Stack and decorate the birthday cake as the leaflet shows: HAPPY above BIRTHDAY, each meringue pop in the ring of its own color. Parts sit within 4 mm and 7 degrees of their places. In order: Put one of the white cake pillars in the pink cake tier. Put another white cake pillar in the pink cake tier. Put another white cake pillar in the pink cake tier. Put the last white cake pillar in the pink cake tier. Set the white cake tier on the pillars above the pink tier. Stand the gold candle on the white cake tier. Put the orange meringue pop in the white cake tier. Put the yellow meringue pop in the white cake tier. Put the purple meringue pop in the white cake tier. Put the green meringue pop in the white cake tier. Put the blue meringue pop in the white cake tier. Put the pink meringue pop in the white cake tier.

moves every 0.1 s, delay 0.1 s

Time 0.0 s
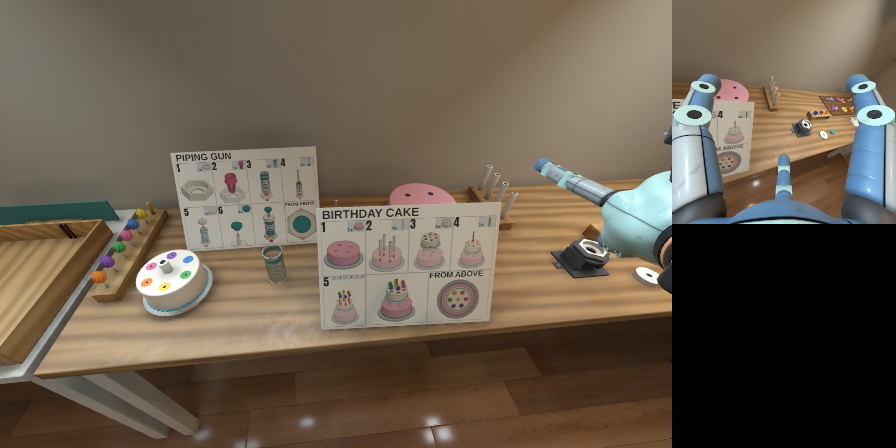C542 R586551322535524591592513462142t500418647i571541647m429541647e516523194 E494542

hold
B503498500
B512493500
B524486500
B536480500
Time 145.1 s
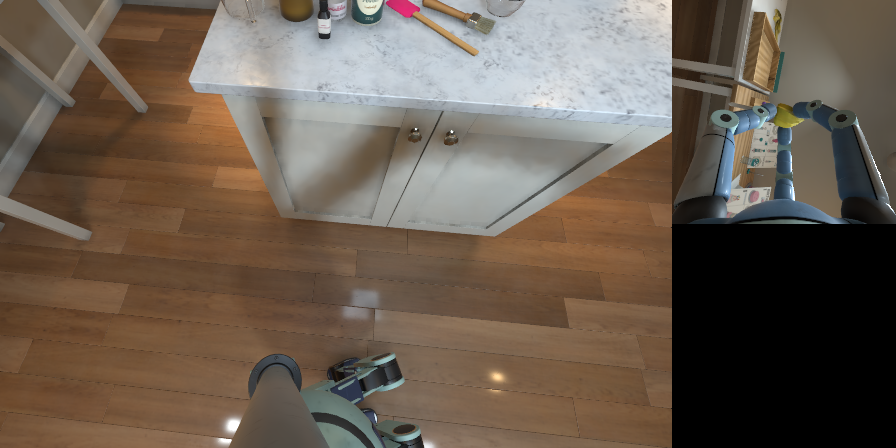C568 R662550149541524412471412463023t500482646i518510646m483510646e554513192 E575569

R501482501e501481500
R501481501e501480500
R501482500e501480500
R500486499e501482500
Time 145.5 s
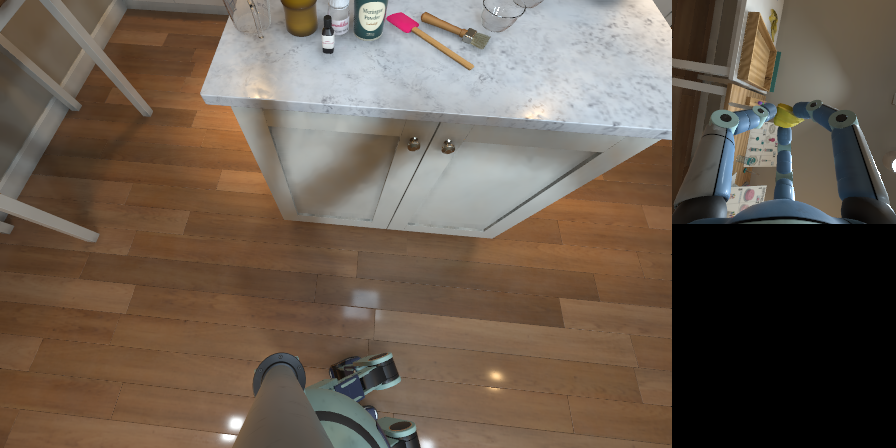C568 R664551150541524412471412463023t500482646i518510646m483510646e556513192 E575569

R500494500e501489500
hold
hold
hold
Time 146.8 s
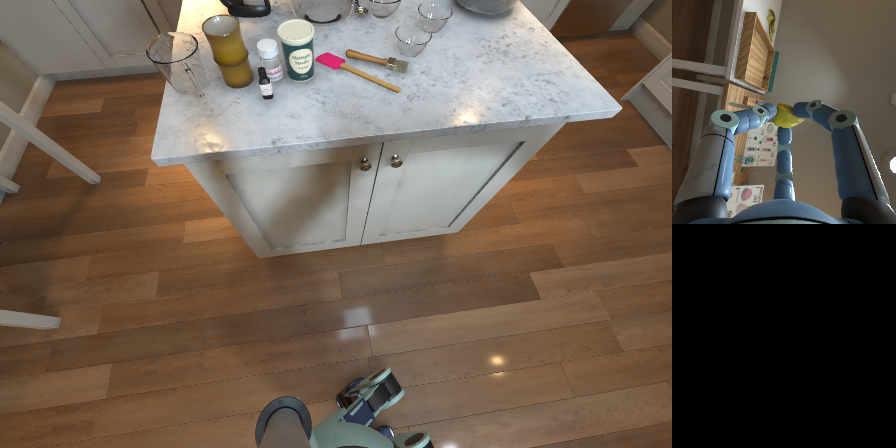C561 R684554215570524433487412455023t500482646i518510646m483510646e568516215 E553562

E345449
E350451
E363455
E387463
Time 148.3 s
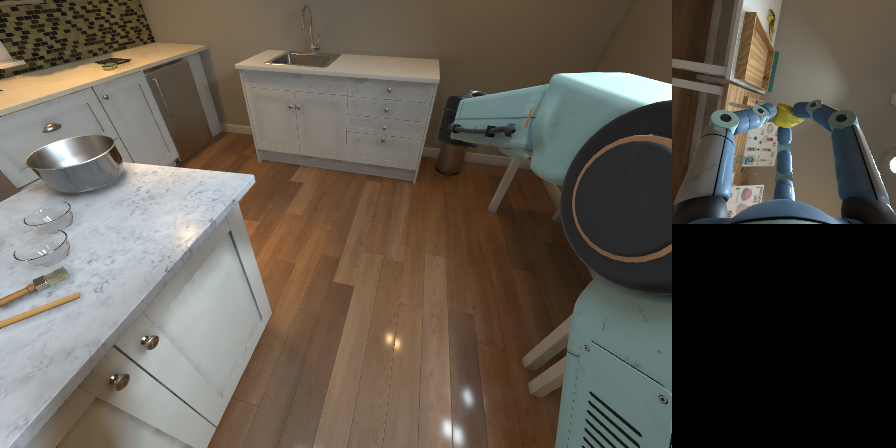C542 R609561379594524526532412465023t500482646i518510646m483510646e550523279 E494542

Ri487494494 B504495485
R501500501 B506493479
B507492474
B509490469
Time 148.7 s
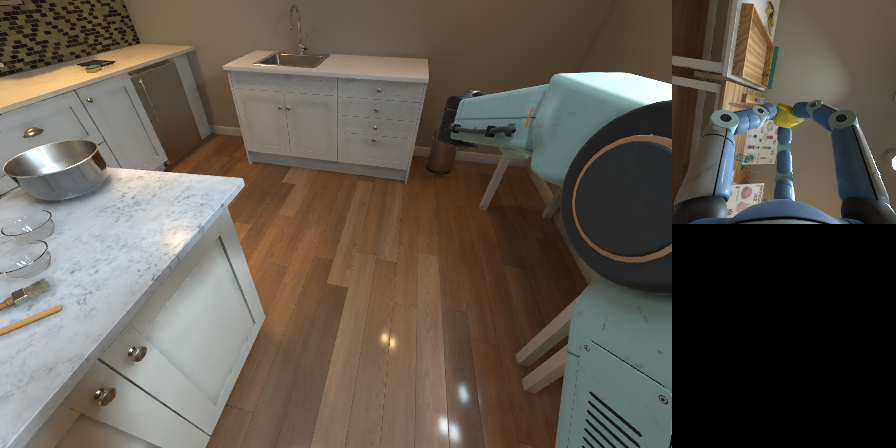C542 R609560379594524526532412465023t500482646i518510646m483510646e550523280 E494542

B510488463
B511486457
B513484452
B514483448
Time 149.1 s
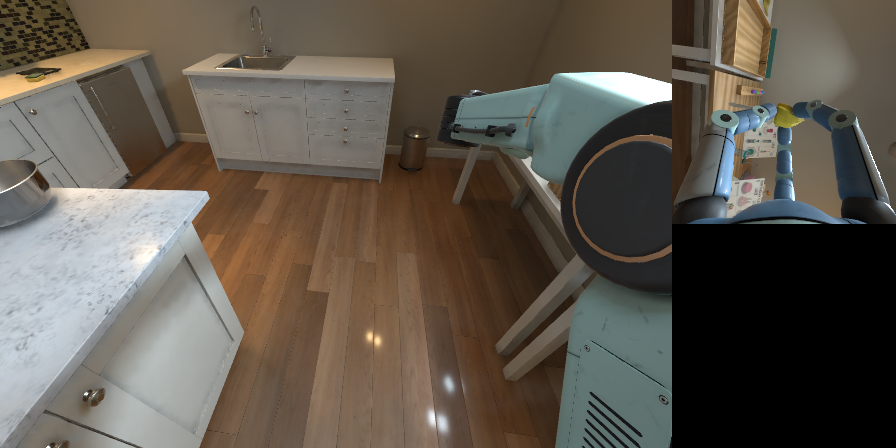C542 R609561379594524526532412465023t500482646i518510646m483510646e551523280 E494542

B515482444
B516480438
B517478434
B518477431
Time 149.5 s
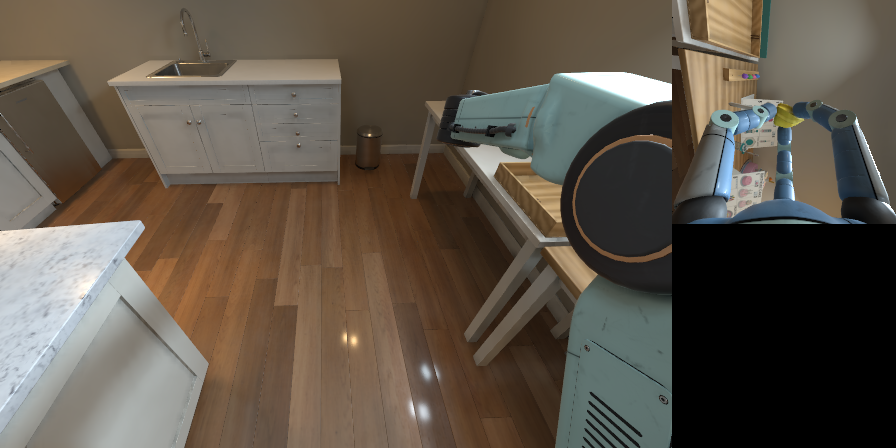C542 R609560379594524526532412465023t500482646i518510646m483510646e552523280 E494542

B519476428
B520475424
B520474423
B520473420
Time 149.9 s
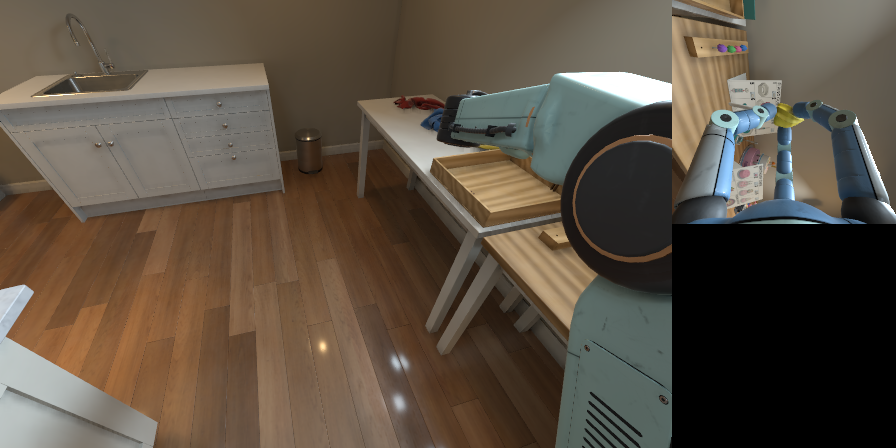C542 R609561379594524526532412465023t500482646i518510646m483510646e552523280 E494542

B521472417
B521472417
B522472415
B522472414
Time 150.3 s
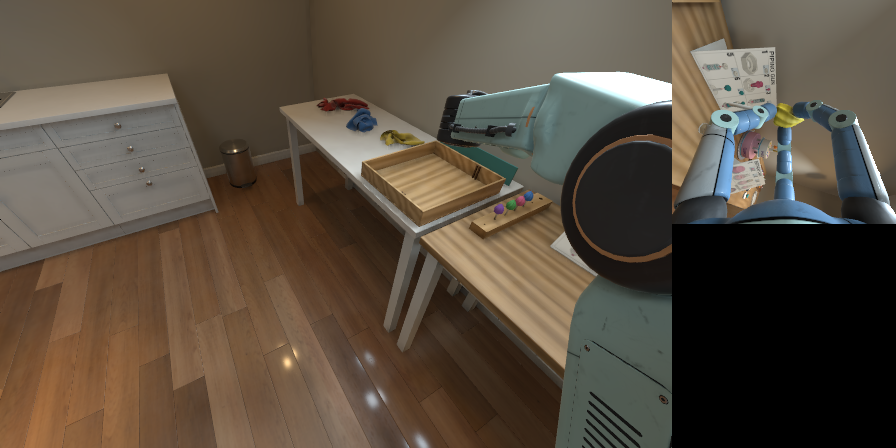C542 R609561379594524526532412465023t500482646i518510646m483510646e552523280 E494542

B522471414
B522471414
B521472416
B521473418
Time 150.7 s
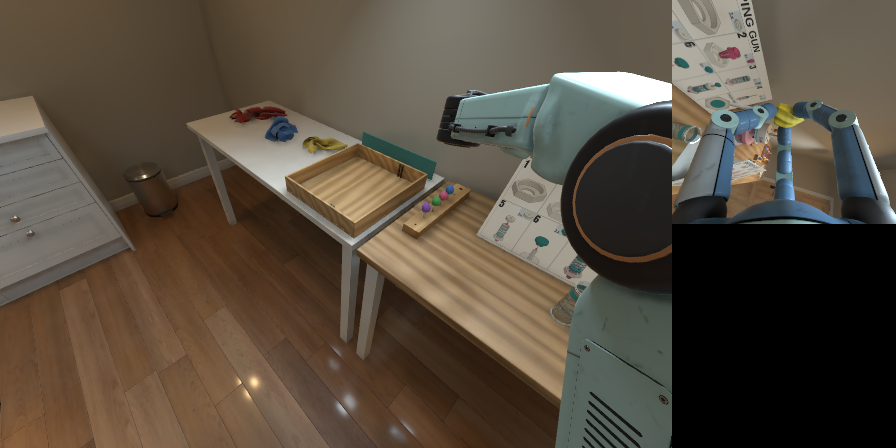C542 R609561379594524526532412465023t500482646i518510646m483510646e552523280 E494542

B521473418
B520473421
B520474422
Rm509499497 B519476426
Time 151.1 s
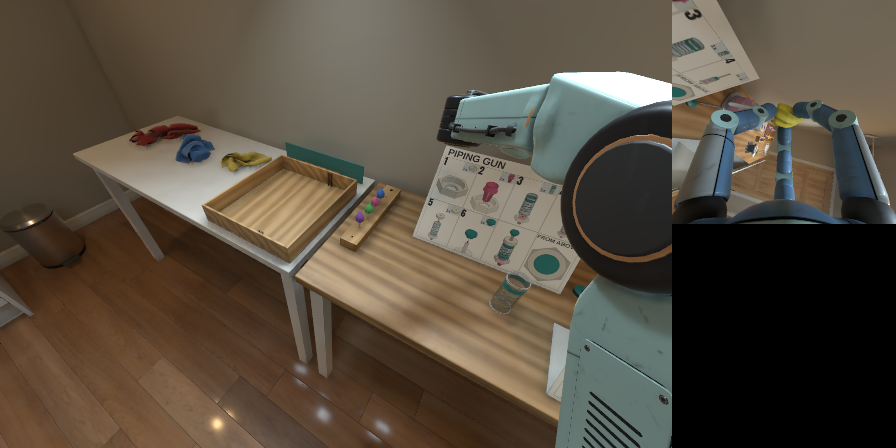C542 R609561379594524526532412465023t500482646i518510646m483510646e552523280 E494542

B519477429
B518478433
B517479436
B515480441
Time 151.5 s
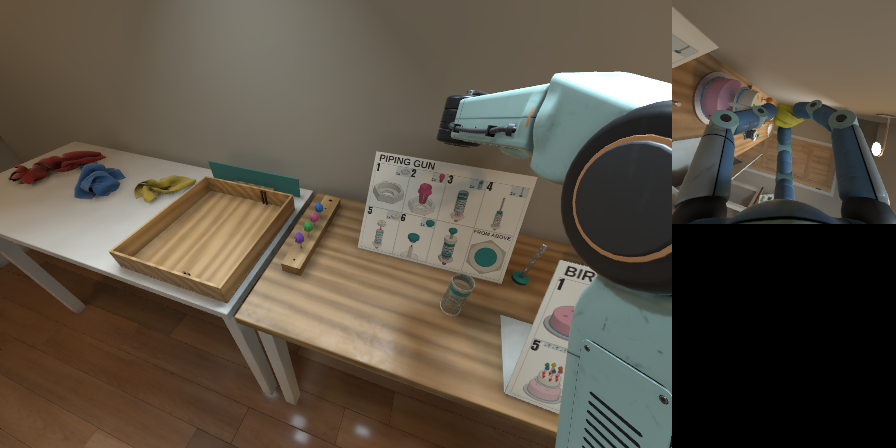C542 R609561379594524526532412465023t500482646i518510646m483510646e552523280 E494542

B514482446
B514483449
B513485454
B511487459
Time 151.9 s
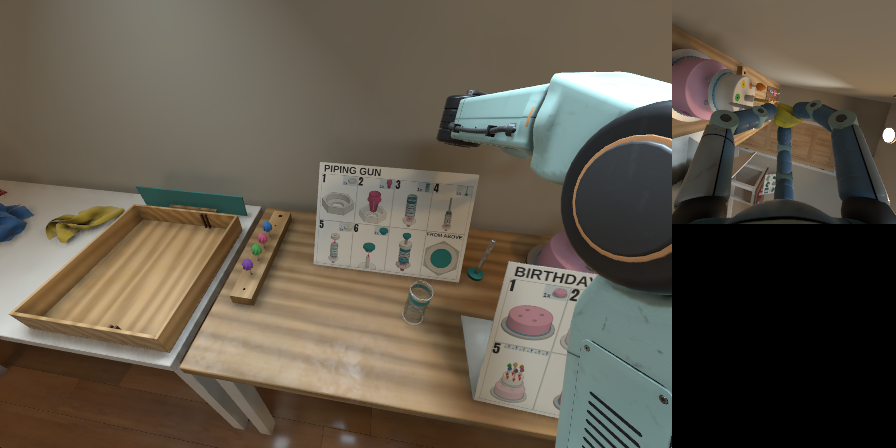C542 R609561379594524526532412465023t500482646i518510646m483510646e551523280 E494542

B509489464
B508491470
B506492477
B505494482
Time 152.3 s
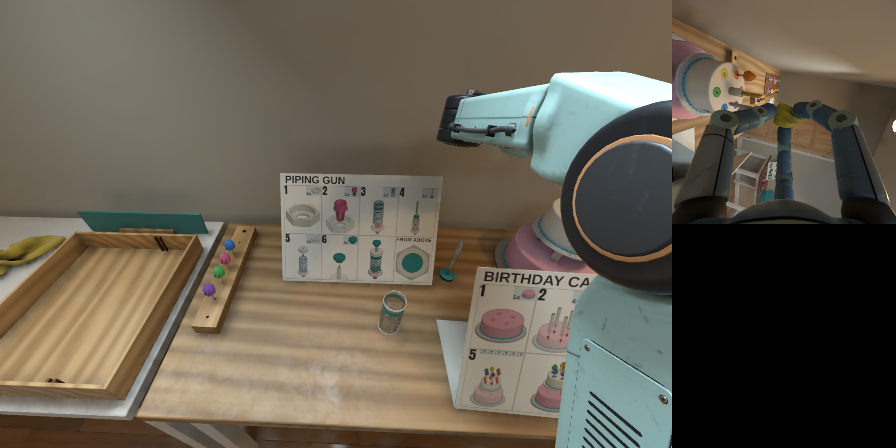C542 R609561379594524526532412465023t500482646i518510646m483510646e550523279 E494542

B503496488
B502498494
hold
hold
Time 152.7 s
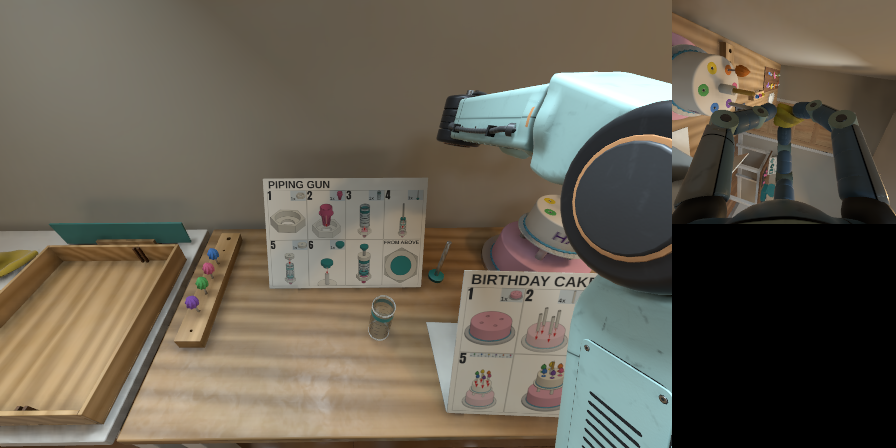C542 R609561379594524526532412465023t500482646i518510646m483510646e549523279 E494542

hold
hold
R501500500
R507501503500501500500
R514503505500502500500
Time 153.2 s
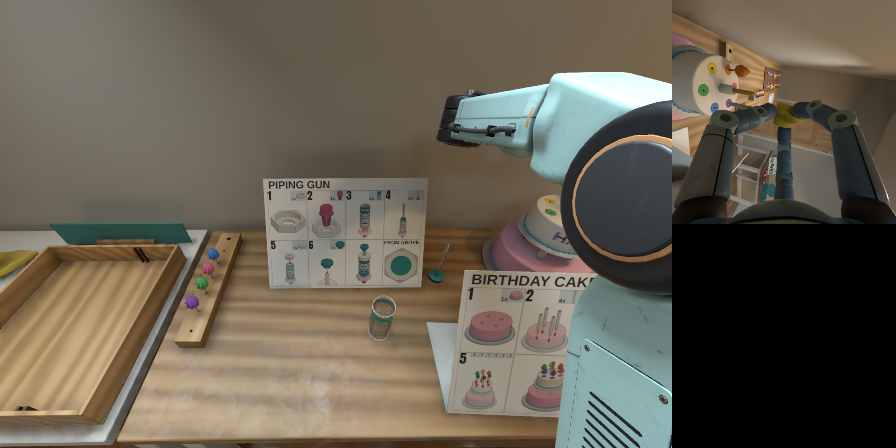C542 R610561379594524526532412465023t500482646i518510646m483510646e550524280 E494542

R522514508499503499500
R528524511499504499500
R531530512499504499500
R531532512499504499500t501504498i487493493m510498496
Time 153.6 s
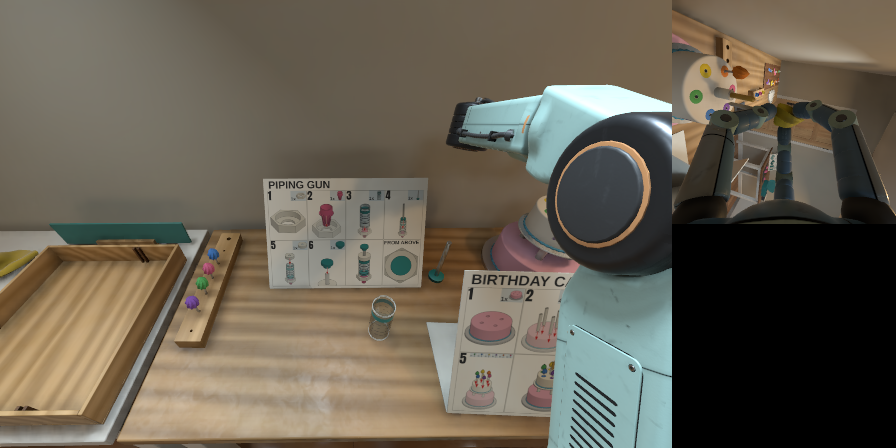C542 R620568383595523520529411464023t500482646i518510646m483510646e554530289 E494542

R530533511500504499500t501506498i486493493m512497495
R528532509500503499500t501504498i487493494m510498496
R520529506500502499500t501506498i486493493m512497495
R511523504500501500500t501504498i488494494m509498496
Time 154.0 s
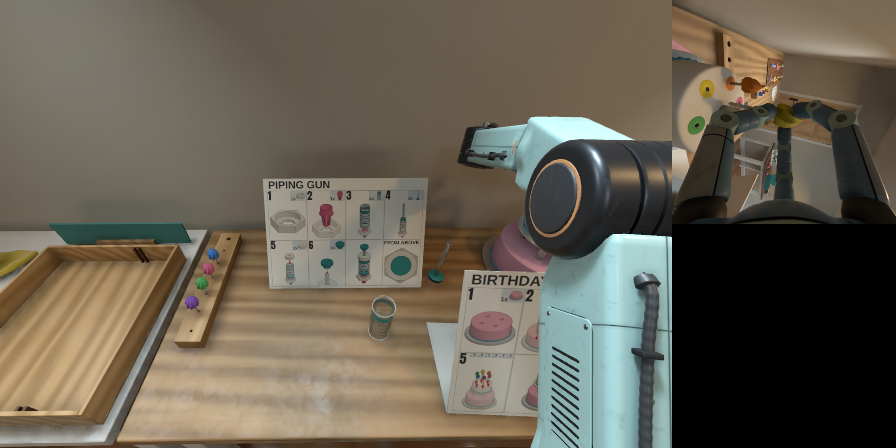C542 R633582387596522515526411463022t500482646i518510646m483510646e559539298 E494542

R504513502
hold
hold
hold
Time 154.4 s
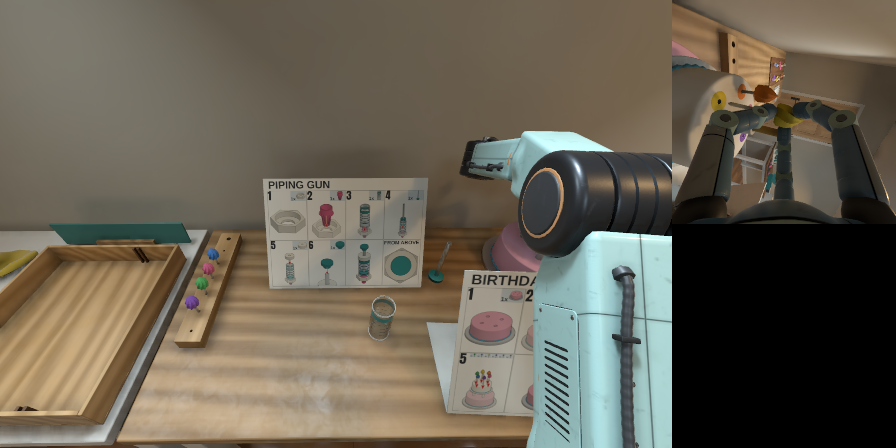C542 R634587388596522514526411463023t500482646i518510646m483510646e559541300 E494542

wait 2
R499502500499500499500
R498504501
R498505501500500499500
R498505501500500499500
